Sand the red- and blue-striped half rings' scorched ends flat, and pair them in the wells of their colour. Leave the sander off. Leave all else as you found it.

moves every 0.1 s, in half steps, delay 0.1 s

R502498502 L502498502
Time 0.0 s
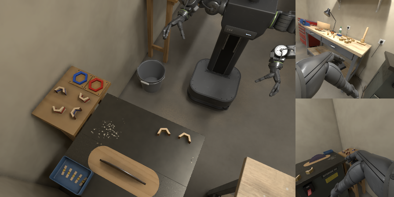C560 R530690452500557418402482488080t513490603i518589604m503590605r489590602l476588586e532678563 L648726395430557457450504587081t513510603i518411604m503411605r489410602l476412586e740690435

Rm500499500
Ri498500500m500484499r500491501l500498501
Ri496500500m500463488r500464495l502480506
Ri496500500m501452468r502446473l505455497 L500500502
Ri497500500m502463463r502455456l506448474
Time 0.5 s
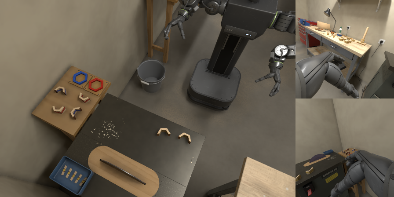C560 R531690452500557418402482488074t513490603i515589604m503563600r489567602l477577590e532678563 L648726395430557457450504587081t513510603i518411604m503411605r489410602l476412586e740690435

Rm502483472l504466460
Rr501496480l502488467
Rm500499494l500499486
Rm500500496r500500498l501500498
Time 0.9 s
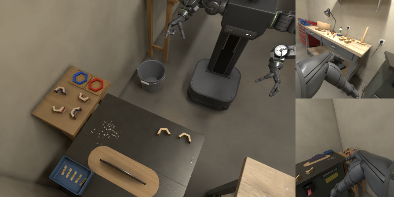C560 R531690452500557418402482488060t513489603i513589604m505537566r492533560l482532553e532678563 L647726395430557457450504587081t513510603i518411604m503411605r489410602l476412586e740690435

Rr500501496l500501498 Lt506497501i500497499m500499500
Rr500501497l500501498 Lt531478501i501492497m500492499r500497499
Lt549452489i503479488m500481496r499490496l498496498
Rr500500499 Lt544430472i504473481m500470487r497477487l495492494
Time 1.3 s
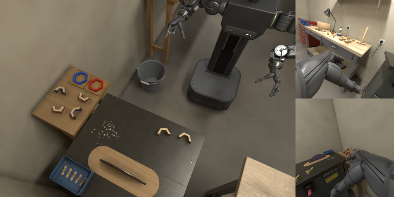C560 R531690452500557418402482488061t513489603i513589604m505537563r492534556l482533550e532678563 L647726395430557457450504587081t531501605i518407603m503406605r489408602l476412586e740690435

Lt511424460i504477481m500471483r496474483l492487488
Lt489445468i502486486m500484489r497483488l492488488
Li501497497m500492493r498492493l495493493
Lt489490495i501498498r499496497
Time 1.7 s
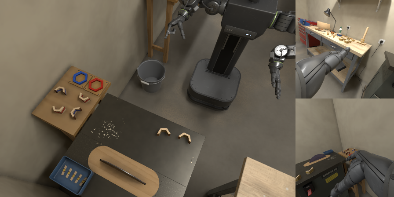C560 R531690452500557418402482488061t513489603i513589604m505537563r492534556l482533550e532678563 L647726395430557457450504587029t557421567i522382585m503376590r486383586l469401577e740690435

Lt495502504i501506506m500518511r500508506l499501501
Lt492508511i502516513m501566513r503549517l502521511
Lt486514513i502522516m501589482r506584494l509556504
Lt480515510i502516510m501570452r506575459l513566477
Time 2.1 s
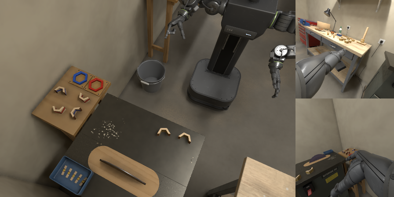C560 R531690452500557418402482488061t513489603i513589604m505537563r492534555l482533550e532678563 L647726395430557457450504587005t546421572i524391593m504415605r487409600l469412584e740690435

Li500510505r504540448l510545459
Li500506502r501508466l506516466
Lt498502500m500499494
Lt500502501m500500498l501499495
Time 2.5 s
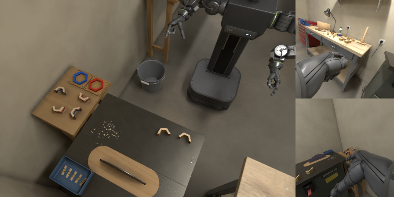C560 R531690452500557418402482488061t513489603i513589604m505537563r492534555l482533550e532678563 L647726395430557457450504587000t528433579i524406601m504467555r492468551l481469550e740690435

R500498502 L502496502t500501500r500500499
R500492502e500492500 L502490502l501500498e500492500
R500482502e500484500 L502482502t500501500l500500499e500484500
R502472502e500472500 L502472502e498474498
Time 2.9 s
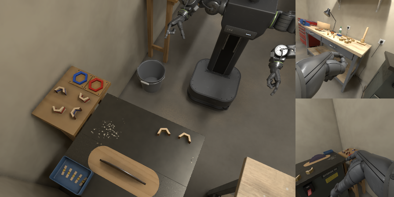C560 R530690452500557418402482488061t513489603i513589604m505537563r492534555l482533550e532678563 L648725395430557457450504587000t528434579i525407601m504467553r492469549l482469546e740690435

R502462502e500464498 L502464502e498464498
R502454502e500454498 L500454502e498454498
R502446502e500446500 L500446500e500448500
R502436504e502440500 L500436500e500444500
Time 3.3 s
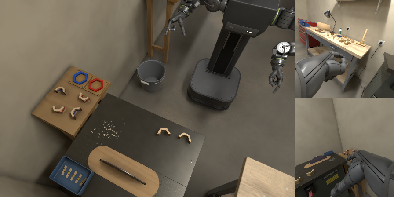C560 R531684452500557418402482488061t513489603i513589604m505537563r492534555l482533550e532673563 L648719395430557457450504587000t528435579i525407601m504467553r492469549l481469546e740685435

R502434504e502438500 L502434502e500442502
R502436502e502438500 L502436502e500442502
R500442502e502442500 L502440502e500444500
R500444502e500444498 L502444502e500446500
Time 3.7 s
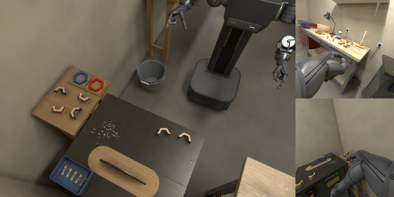C560 R531673452500557418402482488061t513489603i513589604m505537563r492534555l482533550e533663563 L648709395430557457450504587000t528435579i525407601m504467553r492469549l481469546e740675435

R500444502e500444500 L500444502e500444498
R502442502e500444498 L500444502e500444498
R502446502e500444498 L500446502e498446498
R502444502e500444498 L502444502e500446500
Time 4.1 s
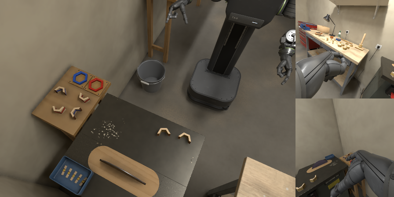C560 R531664452500557418402482488061t513489603i513589604m505537563r492534555l482533550e533654563 L647700395430557457450504587000t528435579i525407601m504467553r492469549l481469546e740666435

R502446502e500444500 L502446502e500446500
R502446502e500446500 L502446502e500446500
R502446502e500448500 L502448502e500448500
R500446502e500448500 L502448502e500450500
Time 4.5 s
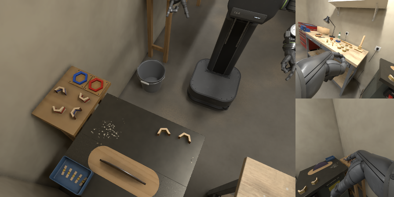C560 R531655452500557418402482488061t513489603i513589604m505537563r492534555l482533550e533645563 L648691395430557457450504587000t528435579i525407601m504467553r492469549l481469546e740657435

R500446502e500448500 L502448502e500450498
R500448504e500446500 L500446502e498448498
R502444504e500444500 L500444502e498444498
R502444504e500444498 L500444502e498444498
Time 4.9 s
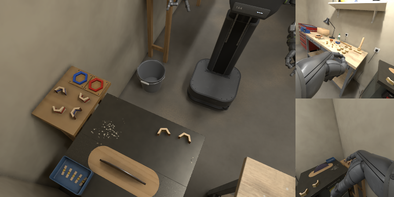C560 R530647452500557418402482488061t513489603i513589604m505537563r492534555l482533550e533637563 L647682395430557457450504587000t528435579i525407601m504467553r492469549l481469546e740649435

R502442502e500442498 L502442502e500444500
R502444502e500444498 L502444502e500444500
R502444502e500444498 L502442502e500446500
R502442502e500444500 L502442502e500444500
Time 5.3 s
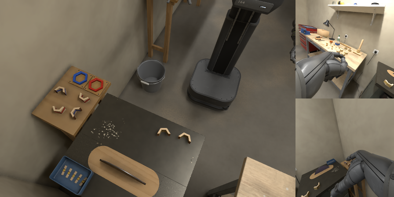C560 R530638452500557418402482488061t513489603i513589604m505537563r492534555l482533550e533627563 L647673395430557457450504587000t528435579i525407601m504467553r492469549l481469546e740640435

R502446502e500444498 L502446502e500446500
R500446502e500444500 L502446502e498446500
R502446502e500446500 L502448502e498448498
R502446502e500446500 L500448502e498448498
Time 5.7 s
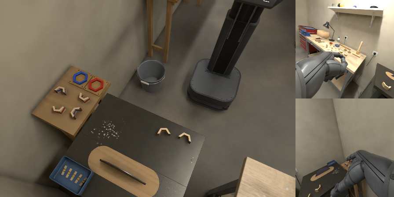C560 R530629452500557418402482488061t513489603i513589604m505537563r492534555l482533550e533618563 L648664395430557457450504587000t528435579i525407601m504467553r492469549l481469546e740631435

R502446504e500446500 L500446502e498448498
R502446504e500446500 L502446502e498446498
R502444504e500444500 L502444502e500444500
R502444502e500444498 L502444502e500444500
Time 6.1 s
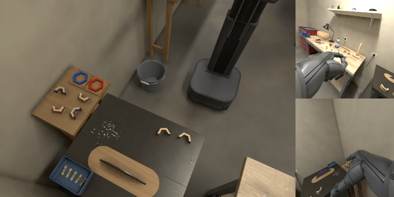C560 R531620452500557418402482488061t513489603i513589604m505537563r492534555l482533550e533610563 L647656395430557457450504587000t528435579i525407601m504467553r492469549l481469546e740622435

R502446502e500444498 L502444502e500446500
R500448502e500446498 L502448502e498448498
R500454502e498450498 L502454502e498450498
R502462502e496458498 L502462502e498456496
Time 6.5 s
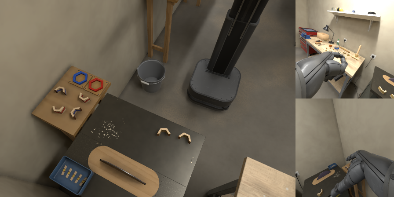C560 R530611452500557418402482488061t513489603i513589604m505537563r492534555l482533550e533601563 L648647395430557457450504587000t528435579i525407601m504467553r492469549l481469546e740613435

R502472504e498468498 L500472502e498468498
R502482504 L500482502e498480498
hold
hold
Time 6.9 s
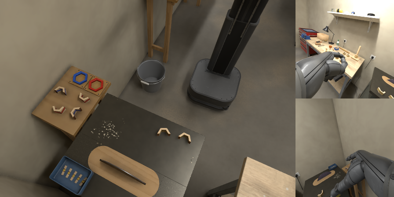C560 R530607452500557418402482488061t513489603i513589604m505537563r492534555l482533550e532595563 L647643395430557457450504587000t528435579i525407601m504467553r492469549l481469546e740607435

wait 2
L502500502
L498504502500504496500
L490512501499510492500
L480524500501518484500e487514489
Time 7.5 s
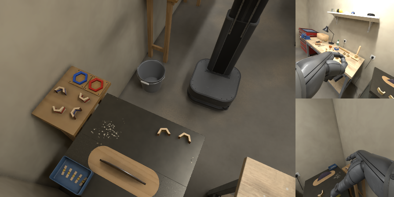C560 R530607452500557418402482488061t513489603i513589604m505537563r492534555l482533550e532595563 L647643395430557457450504587000t528435579i525407601m504467553r492469549l481469546e740607435

L470538496500526478500e487520485
L460552495500536470500e478532480
L450564496499546464500e478536478
L444578500497554460500e468546474
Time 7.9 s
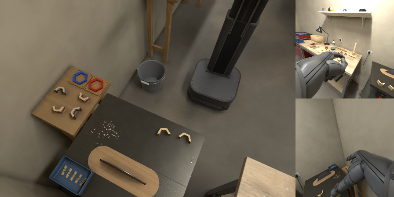C560 R530607452500557418402482488061t513489603i513589604m505537563r492534555l482533550e532595563 L643649395432565466463509592000t528435579i525407601m504467553r492469549l481469546e738610432

L438590503493564456500e466556475
L434602507489572457500e464568475
L431614513485580457500e464580479
L433624519479586460500e463590483
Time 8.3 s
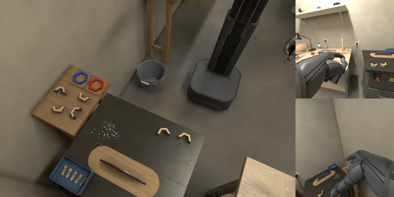C560 R530607452500557418402482488061t513489603i513589604m505537563r492534555l482533550e532595563 L633663395442580485498517599000t528435579i525407601m504467553r492469549l481469546e732618428

L436636525471592462500e461602489
L440644531463594469500e460612497
L447652536458594475500e463624509
L455658544451592484500e468632523
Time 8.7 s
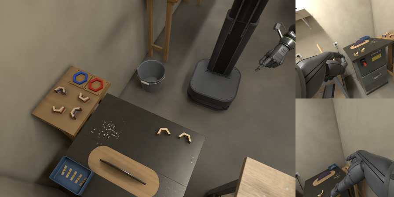C560 R530607452500557418402482488061t513489603i513589604m505537563r492534555l482533550e532595563 L622685399458591499550524583000t528435579i525407601m504467553r492469549l481469546e726633426

L466662551445590492500e473638538
L476666558438584499500e476640554
L491668565432576503500e481638570
L504668572428564508500
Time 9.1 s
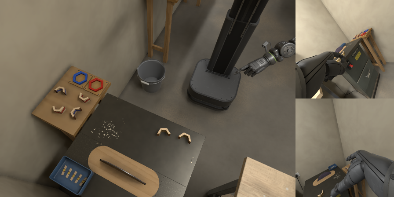C560 R530607452500557418402482488061t513489603i513589604m505537563r492534555l482533550e532595563 L615711406463593493585537539000t528435579i525407601m504467553r492469549l481469546e721655430

L520666581425554512500e492628599
L535662592423544512500e496618611
L550656600421534512500e501606620
L564644607420526508500e504590626
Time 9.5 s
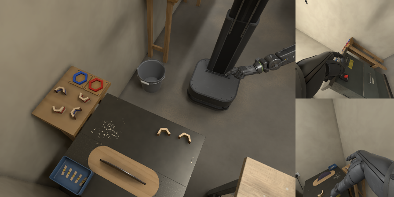C560 R530607452500557418402482488061t513489603i513589604m505537563r492534555l482533550e532595563 L617738417452583471588548491000t528435579i525407601m504467553r492469549l481469546e719676445

L577634614422518504500e508576630
L588618622426510500500e510560630
L596604627430506497500e512548627
L598588629433502493500e513534621
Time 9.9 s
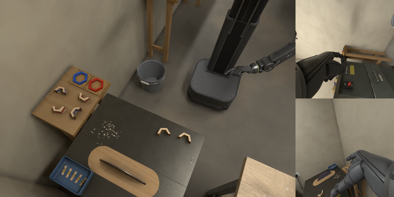C560 R530607452500557418402482488061t513489603i513589604m505537563r492534555l482533550e532595563 L628761434444562445583540460000t528435579i525407601m504467553r492469549l481469546e721689466

L598572627439500491500e513524613
L594558621445498486500e512516603
L589544612451496486500e511508593
L578532598459496487500e510504579
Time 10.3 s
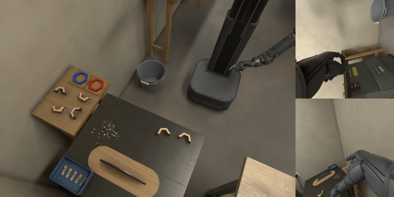C560 R530607452500557418402482488061t513489603i513589604m505537563r492534555l482533550e532595563 L644773454445541427583521449000t528435579i525407601m504467553r492469549l481469546e723694485

L567522583467496488500e509500565
L551514564475498490500e506498550
L536508545483498491500e505498534
L520504525
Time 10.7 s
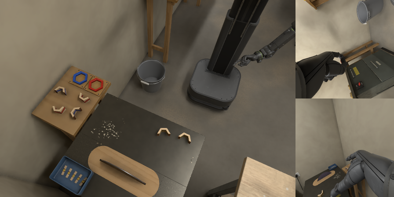C560 R530607452500557418402482488061t513489603i513589604m505537563r492534555l482533550e533595563 L655777468449529419585504448000t528435579i525407601m504467553r492469549l481469546e724695497

hold
hold
hold
R502500500
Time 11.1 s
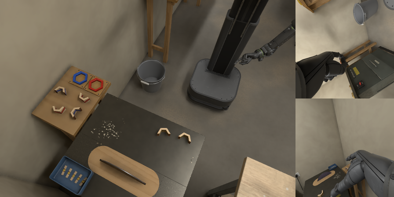C560 R530607452500557418402482488061t513489603i513589604m505537563r492534555l482533550e532595563 L658778471450526417586500448000t528435579i525407601m504467553r492469549l481469546e725694499

R500514498504496502500e494514496
R496546494515490507500e485532491
R491596489527480514500e471572486
R487652489542470521500e465608483
R490702499552462528500e467648486
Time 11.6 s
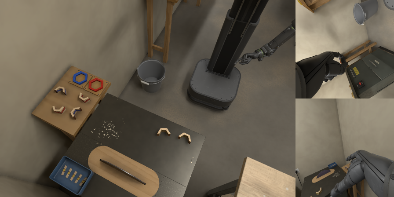C560 R530613451502562422404480482061t513489603i513589604m505537563r492534555l482533550e530599562 L658778471450527417586500448000t528435579i525407601m504467553r492469549l481469546e725694499

R495742516561454531500e482676499
R505762542565450533500e506694520
R519764567563450533500e533692542
R531748586561452533500e557676558
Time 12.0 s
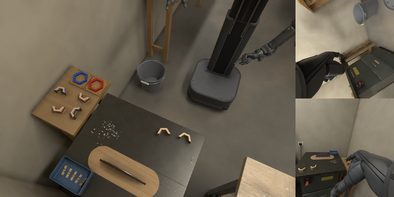C560 R528651453506584447415476453061t513489603i513589604m505537563r492534555l482533550e526626561 L657778471450527417586500448000t528435579i525407601m504467553r492469549l481469546e725694499

R537716595552456530500e571642565
R539672589544464525500e571606561
R532620572533474517500e558570548 L502500502
R521570544e536540527
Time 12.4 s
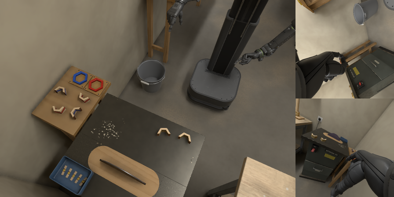C560 R533689468500597476435482427061t513489603i513589604m505537563r492534555l482533550e536651571 L658778471450527417586500448000t528435579i525407601m504467553r492469549l481469546e725694499

R510532521510494503500e517518513
R504510506504498502500
hold
R502498500
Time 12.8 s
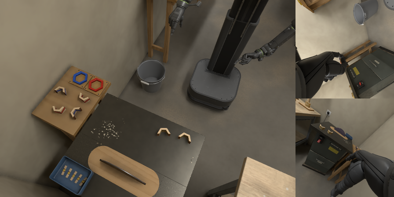C560 R535698474497599484440486421061t513489603i513589604m505537563r492534555l482533550e541657575 L658778472450527417586500448000t528435579i525407601m504467553r492469549l481469546e725694499

hold
hold
B503499499
B509498498
